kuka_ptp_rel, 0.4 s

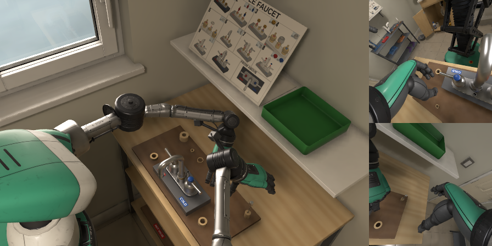R joints 102 17 -86 84 -117 82 -112, 570 27 327, 0 0 -100, 100 0 0, 96, tips 15 -12 123, 21 106 124, 4 106 125, -13 107 122, -28 104 102. L joints 89 31 -95 50 125 -93 -98, 532 200 174, -9 10 -99, 47 88 5, 31, tips 15 -24 125, 24 -70 125, 6 -70 125, -10 -40 66, -21 -39 60. Torso joints 302. Base. Camera 195 -479 1237, 22 65 -73, 95 -31 2

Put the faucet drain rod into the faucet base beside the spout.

R: PTP_REL {A1 -0.20, A2 -0.11, A3 -0.13, A4 -0.24, A5 -0.08, A6 -0.20, A7 -0.05}
L: PTP_REL {A1 -0.90, A2 -2.99, A3 0.47, A4 -2.07, A5 1.64, A6 17.98, A7 19.75}
SET_torso({t1 1.4})
